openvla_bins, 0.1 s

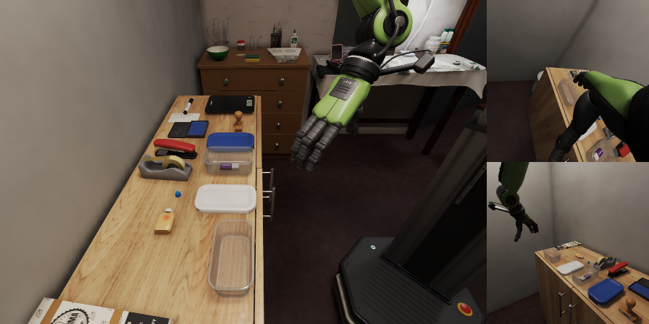R 172 -19 478, 3 77 64, -74 44 -51, 96, tips 15 -36 108, 21 128 109, 4 129 110, -13 128 106. Camera 1327, -3 -77 -64

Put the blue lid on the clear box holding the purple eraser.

128 128 128 128 128 128 255 128 128 128 128 127 129 128 127 129 128 127 129
